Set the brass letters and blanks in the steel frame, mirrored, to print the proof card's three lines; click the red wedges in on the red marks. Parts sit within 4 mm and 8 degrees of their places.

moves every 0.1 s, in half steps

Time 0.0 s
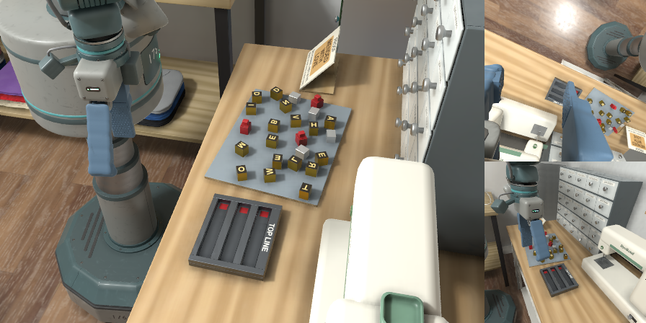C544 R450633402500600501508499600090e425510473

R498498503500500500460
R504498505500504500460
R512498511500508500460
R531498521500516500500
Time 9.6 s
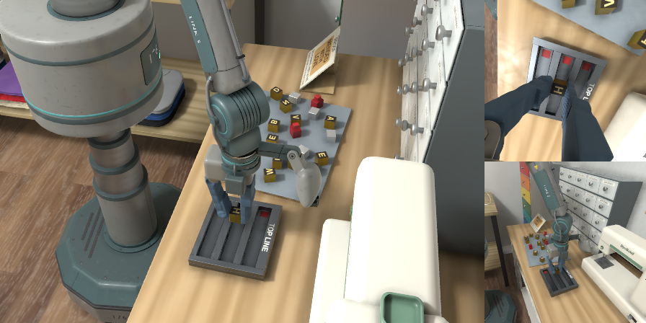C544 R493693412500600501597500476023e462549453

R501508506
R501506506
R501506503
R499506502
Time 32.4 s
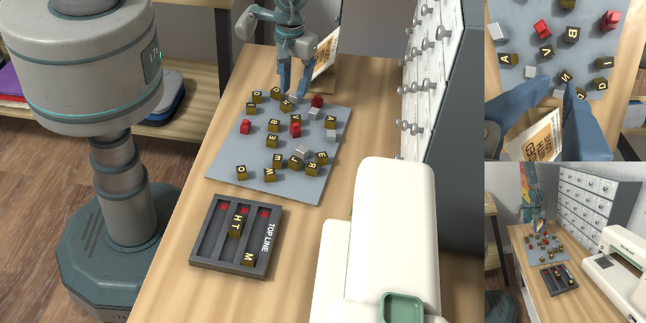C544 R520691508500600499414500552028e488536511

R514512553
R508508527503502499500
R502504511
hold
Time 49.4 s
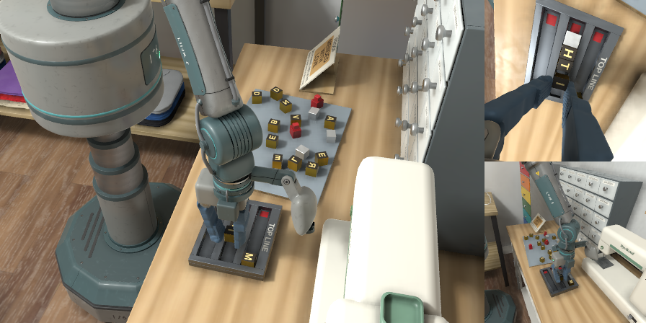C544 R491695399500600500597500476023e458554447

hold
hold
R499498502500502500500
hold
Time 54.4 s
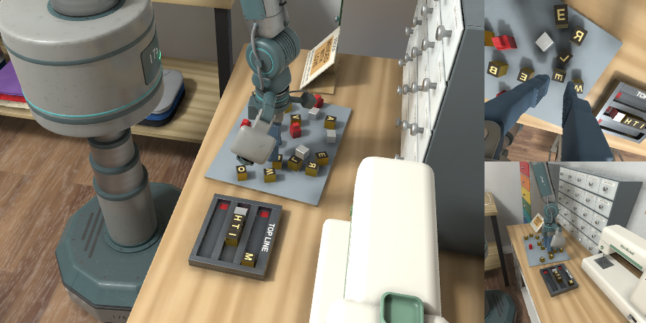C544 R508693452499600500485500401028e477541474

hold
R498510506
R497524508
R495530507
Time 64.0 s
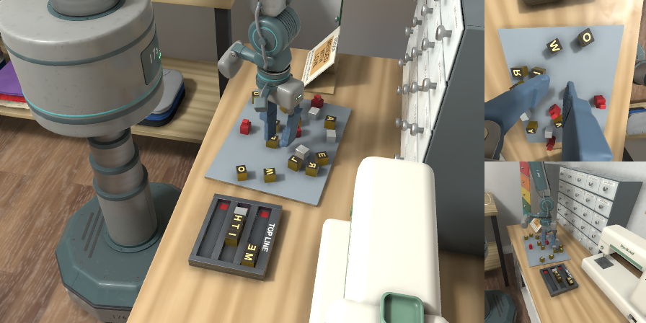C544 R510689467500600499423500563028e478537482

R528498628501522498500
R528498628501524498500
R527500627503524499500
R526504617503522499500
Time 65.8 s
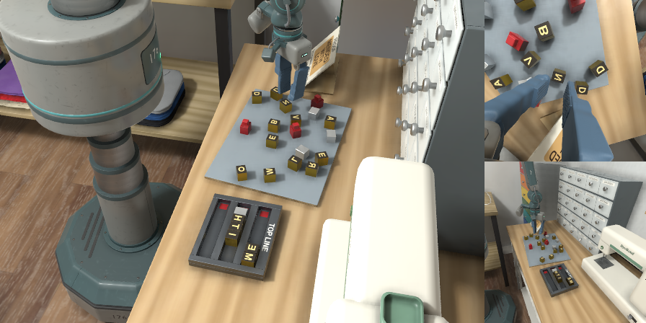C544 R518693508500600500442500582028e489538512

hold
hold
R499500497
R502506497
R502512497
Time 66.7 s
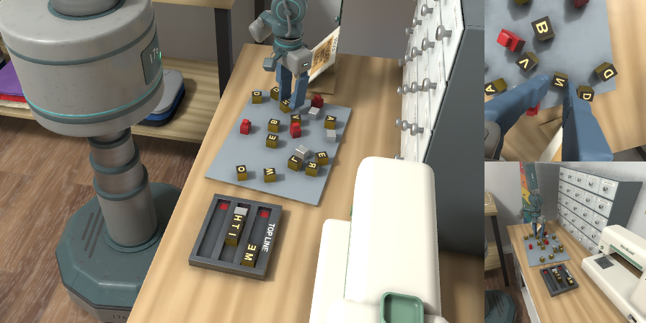C544 R519699507500600500442499582028e492542511

R498508499
R498502499
hold
R500498500
hold
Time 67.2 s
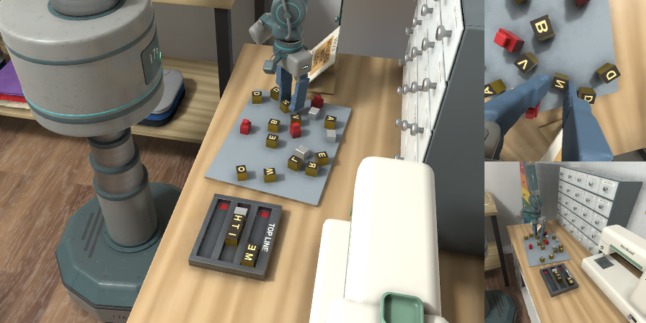C544 R519700507500600500442500582028e493544511

R500498500500502500472
hold
hold
R497496501
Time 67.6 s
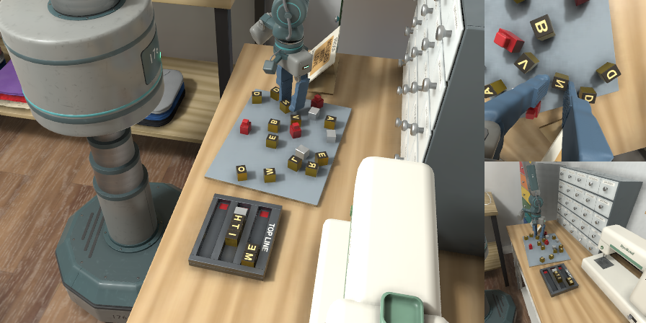C544 R519700507500600500443499582028e493544511

hold
hold
hold
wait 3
R499486502
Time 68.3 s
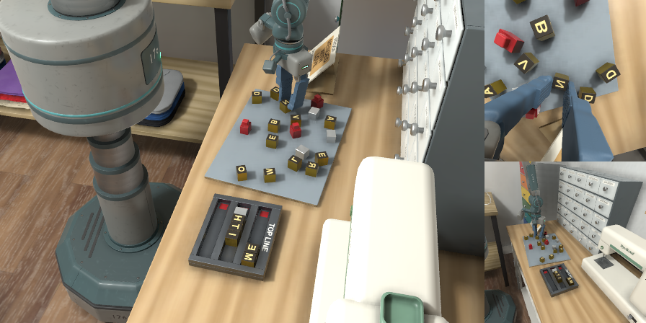C544 R519700507500600500443499582023e493544511

R499472502
R497454501
R497444498500498500500
R494446484500496500500
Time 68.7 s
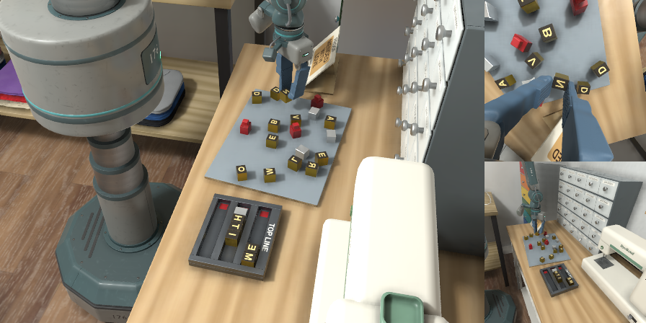C544 R519690507500600500442500582023e489537511

R491458467500494500500
R484476438499488502500
R478490412499482502500
R471498386500478500500
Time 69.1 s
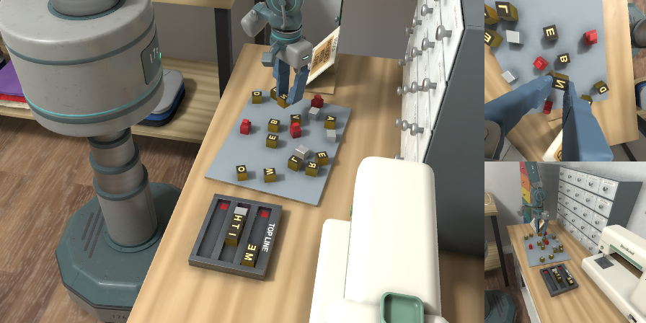C544 R516686492500600501434499575023e484533503

R467498368498474499500
R465498360497472501500
R465498360497472501500
R464498361497472501500
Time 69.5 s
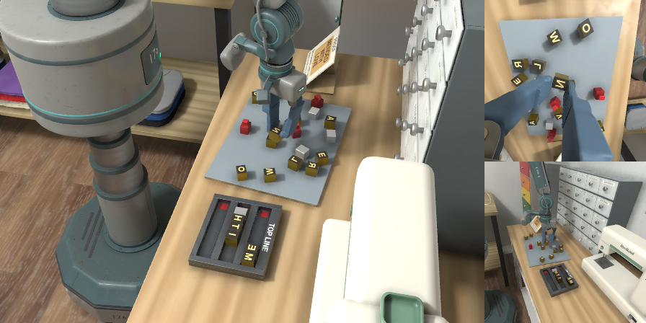C544 R510687463500600502420499560023e477534484

R467496361496472499500
R467496361496472499500
R466496363496472502500
R466496363496474502500
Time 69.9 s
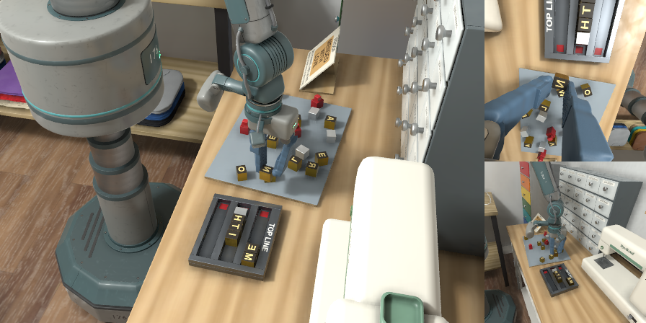C544 R503687434500600501410499543023e469539468

R467498364497474501500
R470500378497476501500
R473502397497478501500
R482512427496484499500
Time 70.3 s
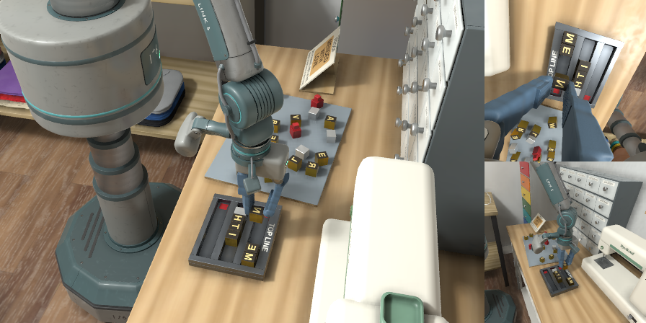C544 R498687410500600501404499527023e462546455

R488520453496490499500
R495528479
R499528494
R500520500
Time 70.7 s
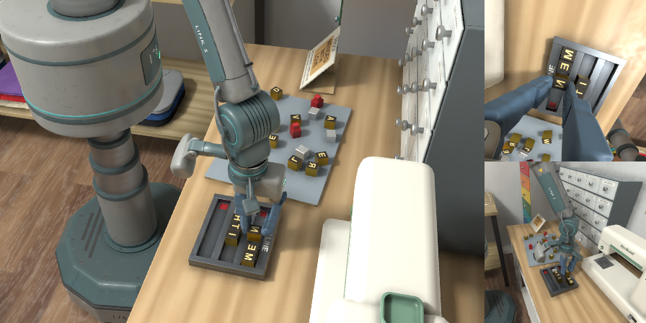C544 R497694405500600500403500524023e462552451

R499512502500500500500
hold
hold
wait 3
R499496504
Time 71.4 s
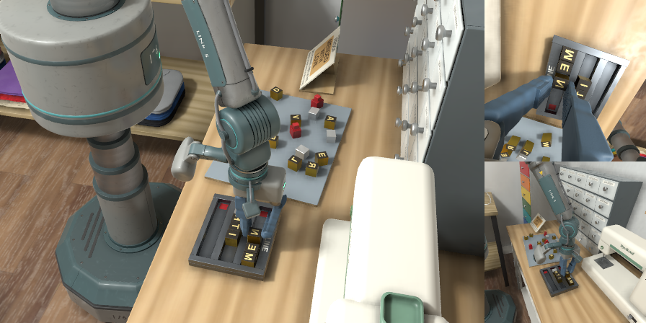C544 R497695405500600500403500524023e463553451

hold
hold
hold
R497498501
R495500497
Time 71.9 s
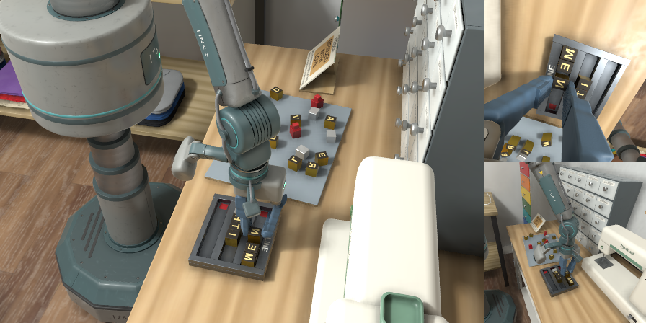C544 R497695406500600500403500524023e463553451

R495504494
R497506498
R499508502
R499508502
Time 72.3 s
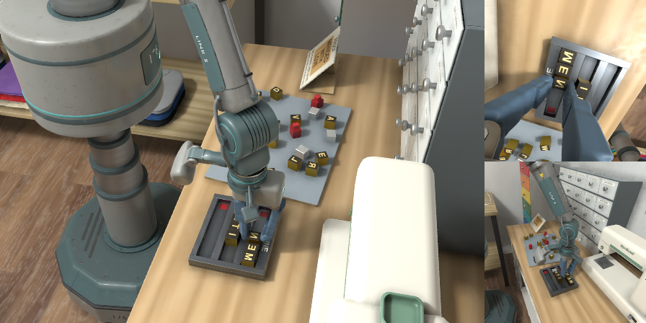C544 R497697405500600500403500524023e463555450

R499508502
R499506502
R499504502
hold
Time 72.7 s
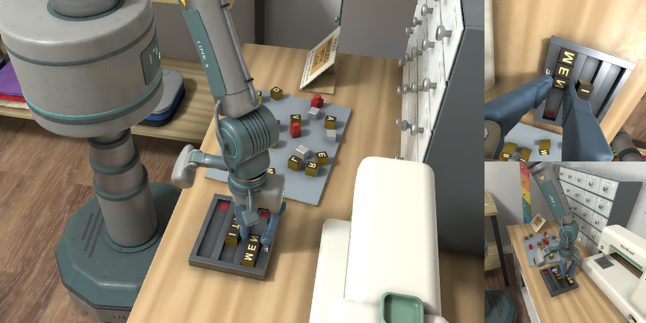C544 R497699405500600500403500524023e463557449

hold
R498500503500500500510
R498498503500500500505
hold
hold
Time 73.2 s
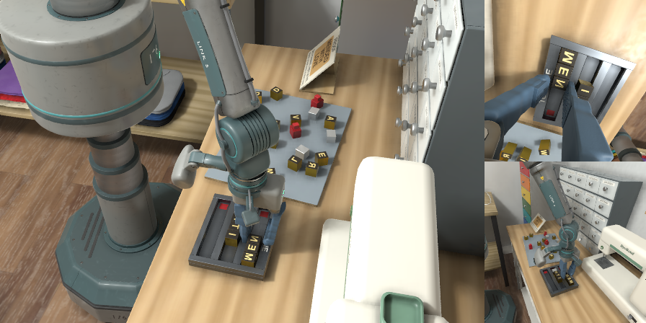C544 R497699405500600500403500524028e463557449

hold
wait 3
R499490502
R499480502
R499464502
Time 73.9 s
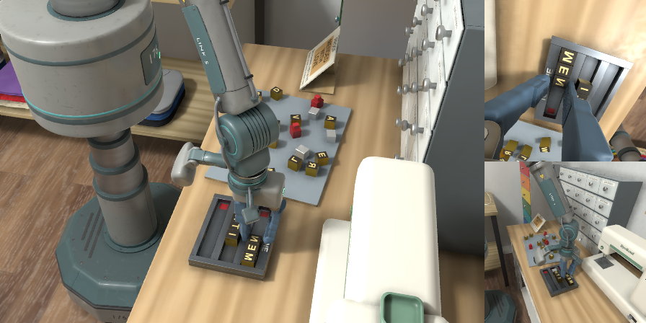C544 R497697405500600500403500524028e463556450

R498456503
R501458516500498500500
R505468532500492500500
R510482560500486500500
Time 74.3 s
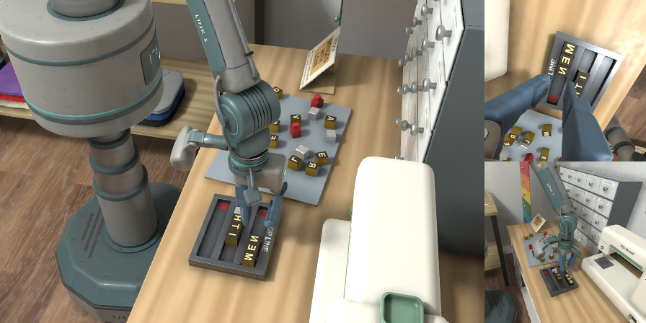C544 R497689409500600500402500520028e462549453

R515492585500480500500
R519498610500474500500
R521500621500472500500
R521504618500472500500
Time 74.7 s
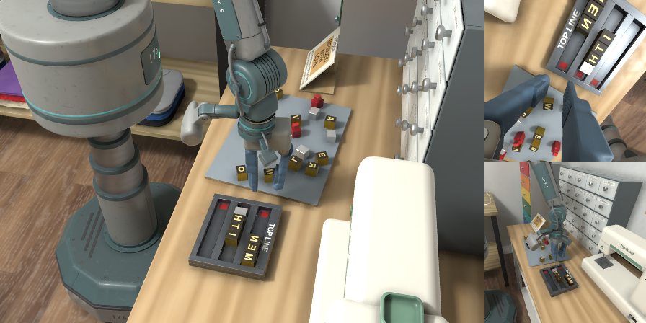C544 R501690432500600499400500502028e467542463

R517508606503476499500
R511510580503482499500
R507510553500488500500
R504508529500492500500
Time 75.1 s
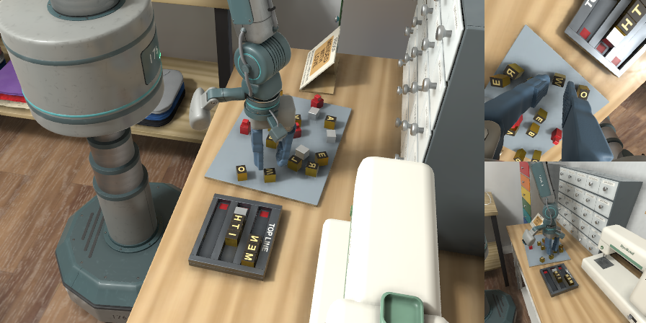C544 R504692446500600499401500490028e473540471

R501504513
hold
R497498501
hold
hold
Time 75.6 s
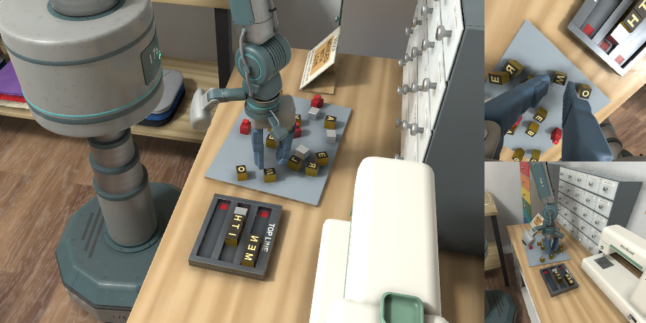C544 R504693447500600500401500489028e474541471

R499502504
R497506508
R497514508
R498518503
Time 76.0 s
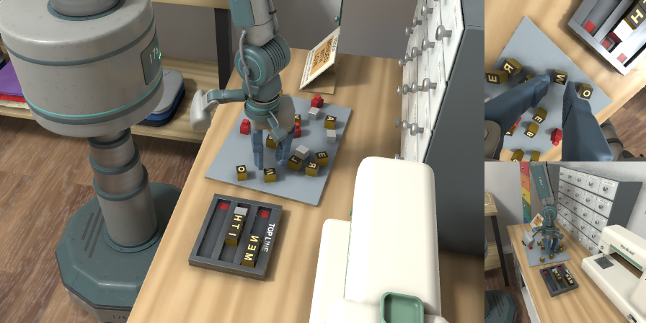C544 R503695448500600500401500489028e475542471

R499522502
R499522502
R501516503
R501506503
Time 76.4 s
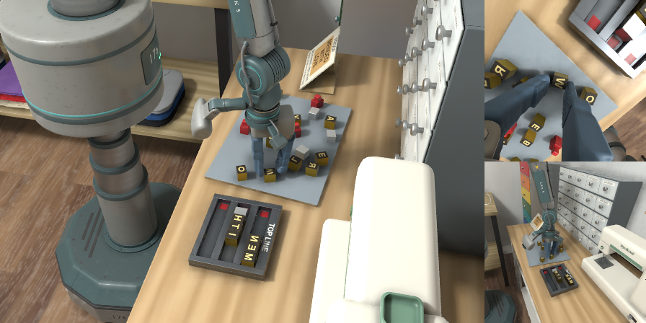C544 R504699448500600500401500489028e476546469

hold
R499498502
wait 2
R499498502500500500472
hold
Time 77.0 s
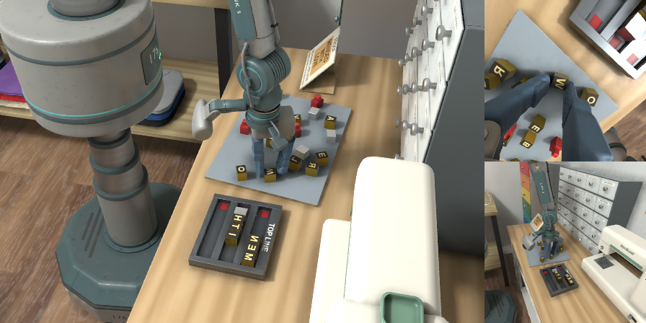C544 R504700448500600500401500489028e477546469

hold
hold
hold
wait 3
R499484502
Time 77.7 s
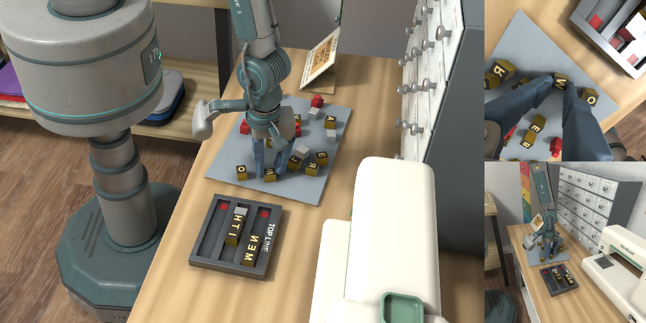C544 R504700448500600500401500489023e477546469

R499470502
R499454502
R497444501500504500500
R495446497500512500500
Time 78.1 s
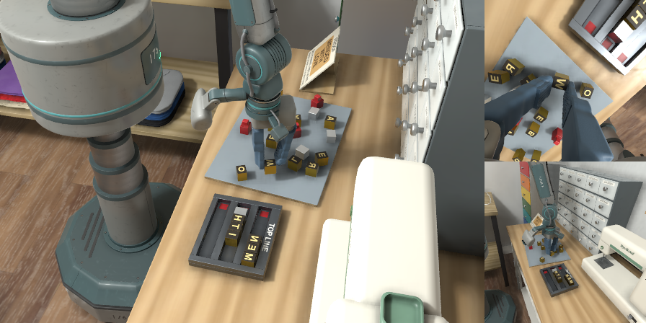C544 R504692448500600500401500490023e474540472

R493456488500526500500
R491476477501546498500
R490490464501566498500
R486496454500586500500
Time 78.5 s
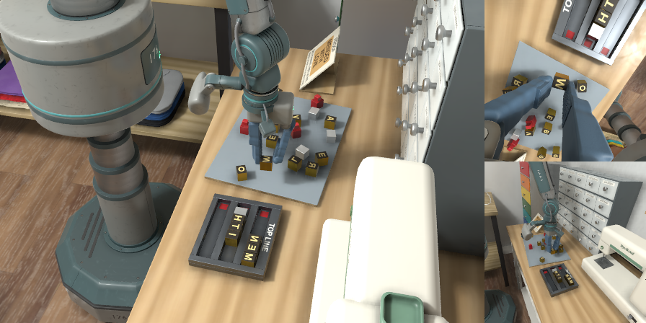C544 R502687443500600500402500522023e470537471

R483496447500600500500
R481498446500604500500
R481498446500604500500
R482496444498606499500
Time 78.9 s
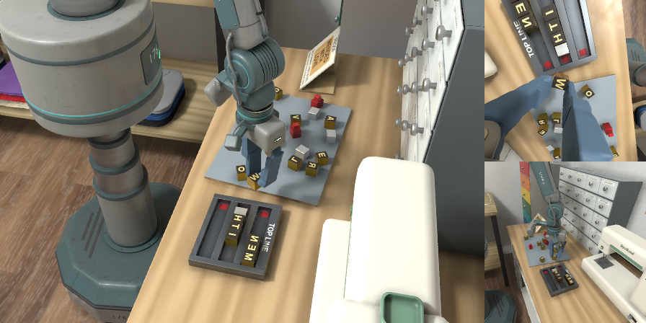C544 R499687431500600500443499582023e466539464

R483496447498606499500
R481496446498606499500
R481496446498606499500
R482496444499606497500
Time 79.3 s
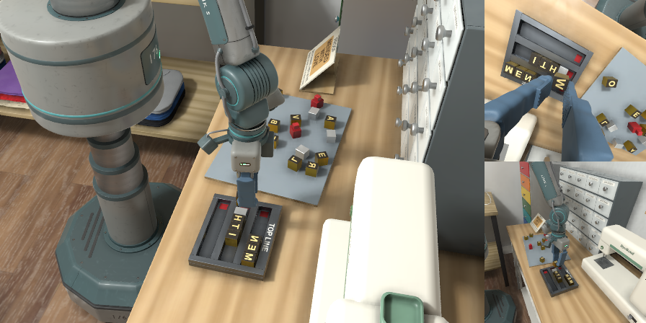C544 R496687420500600500517500599023e463542459

R482496444499606497500
R482496444500606500500
R483496447500606500500
R484496445498606499500
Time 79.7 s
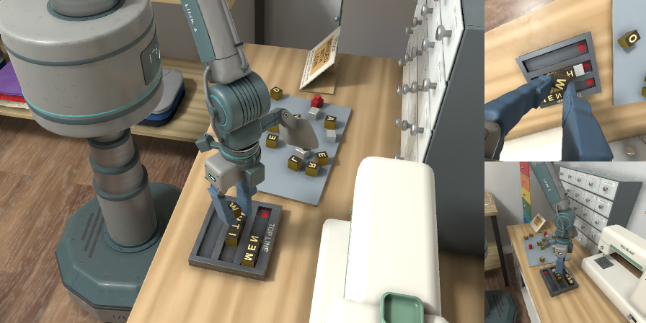C544 R493687408500600501581500558023e459545453

R483498447498604499500
R482500452498594499500
R487502459498580499500
R490510472499558502500
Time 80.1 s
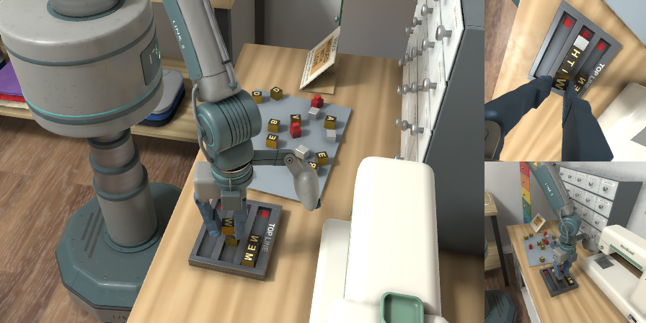C544 R490687397500600500600500493023e456549448

R492520483499536502500
R496528492498518499500
R497528501498506499500
R498520503
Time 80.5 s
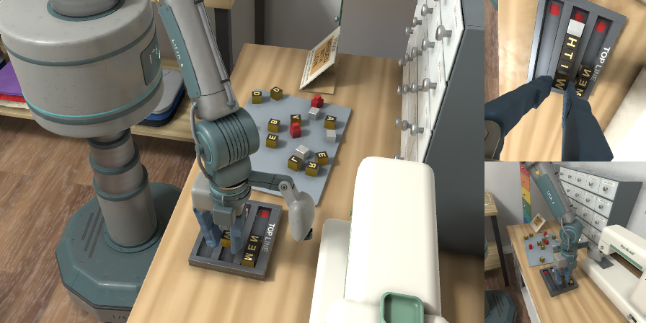C544 R489693394500600500597500476023e457555446

R499512502
hold
R499498502
hold
hold
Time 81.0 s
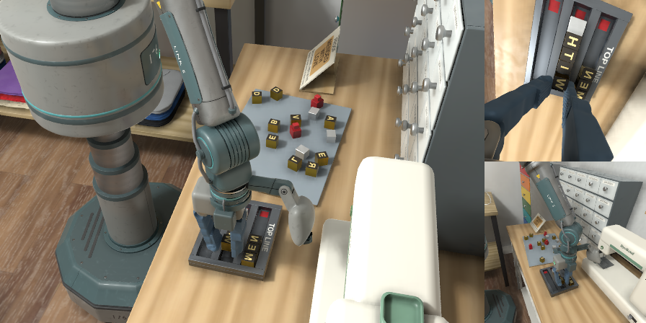C544 R489695394500600500597500476023e457556445

hold
R499498504500502500500
R500502507
R500504507
R499506504
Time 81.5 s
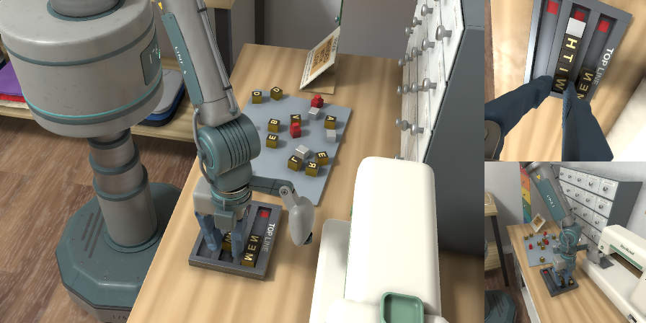C544 R490696395500600500597500475023e457556445

R499508502
R499508502
R499508502
R499508502
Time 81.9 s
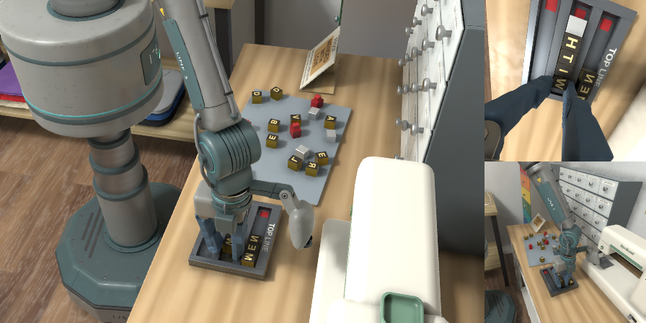C544 R490698395500600500597500475023e458558445

hold
hold
R499500502500500500510
R499498502500500500505
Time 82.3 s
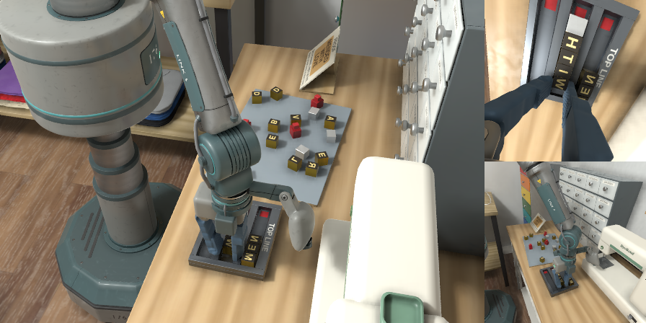C544 R490699395500600500597500475024e458559444

hold
hold
hold
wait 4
R498496503
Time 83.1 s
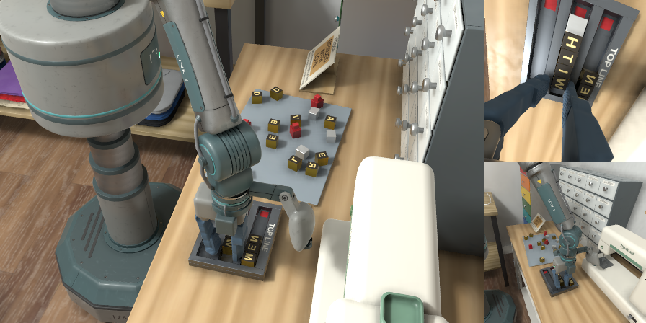C544 R490699395500600500597500475028e458559444

R498490503
R498480503
R499464502
R498456503
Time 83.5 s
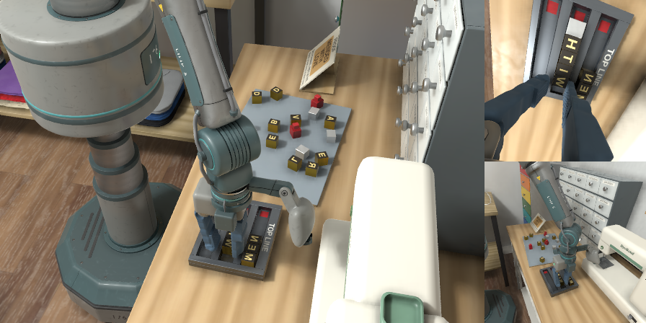C544 R490696395500600500597500475028e457556445

R500458514
R503470534500498500500
R509482562500496500500
R511492587500494500500
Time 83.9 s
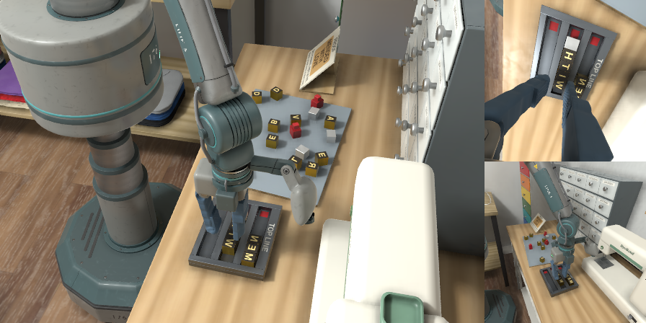C544 R490689402500600500597500477028e458549450

R515496612500494500500
R517498628500492500500
R518498636502492501500
R517498638503492499500
